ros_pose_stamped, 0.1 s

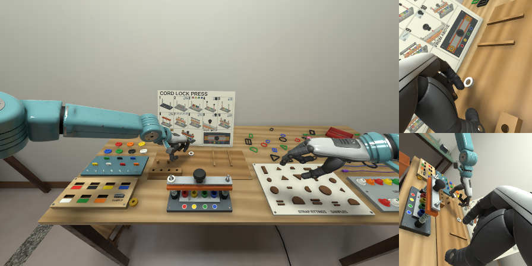R 441 -264 204, 16 34 -93, 39 84 37, 32, tips 15 14 124, 15 79 125, 6 44 74. L 621 83 74, -1 0 -100, -82 58 1, 22, tips 17 -21 106, 17 -73 108, 6 -44 74. Base. Head 0 35. Camera 199 0 496, 81 0 -58, 0 -100 0
right_pose: {position: {x: 0.4408, y: -0.2637, z: 0.2039}, orientation: {x: 0.211, y: 0.959, z: 0.186, w: 0.041}}
right_gripper: {position: 0.0318}
right_thumb: {thumb_x: 0.0147, thumb_y: 0.0143, thumb_z: 0.1242}
right_index: {index_x: 0.0151, index_y: 0.0788, index_z: 0.1252}
right_middle: {middle_x: 0.0062, middle_y: 0.0435, middle_z: 0.0738}
left_pose: {position: {x: 0.6210, y: 0.0832, z: 0.0736}, orientation: {x: 0.460, y: -0.888, z: -0.003, w: 0.002}}
left_gripper: {position: 0.0225}
left_thumb: {thumb_x: 0.0169, thumb_y: -0.0208, thumb_z: 0.1063}
left_index: {index_x: 0.0168, index_y: -0.0730, index_z: 0.1079}
left_middle: {middle_x: 0.0061, middle_y: -0.0436, middle_z: 0.0738}
base: {forward: 0.0000, left: 0.0000, turn_left: 0.000}
head: {pan: -0.001, tilt: 0.619}

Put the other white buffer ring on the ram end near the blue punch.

right_pose: {position: {x: 0.4409, y: -0.2639, z: 0.2036}, orientation: {x: 0.211, y: 0.959, z: 0.187, w: 0.041}}
right_gripper: {position: 0.0317}
right_thumb: {thumb_x: 0.0148, thumb_y: 0.0141, thumb_z: 0.1243}
right_index: {index_x: 0.0150, index_y: 0.0788, index_z: 0.1252}
right_middle: {middle_x: 0.0062, middle_y: 0.0439, middle_z: 0.0735}
left_pose: {position: {x: 0.6631, y: 0.0630, z: 0.0506}, orientation: {x: 0.506, y: -0.863, z: 0.003, w: 0.000}}
left_gripper: {position: 0.0227}
left_thumb: {thumb_x: 0.0163, thumb_y: -0.0207, thumb_z: 0.1070}
left_index: {index_x: 0.0167, index_y: -0.0736, index_z: 0.1078}
left_middle: {middle_x: 0.0062, middle_y: -0.0432, middle_z: 0.0734}
head: {pan: -0.002, tilt: 0.622}
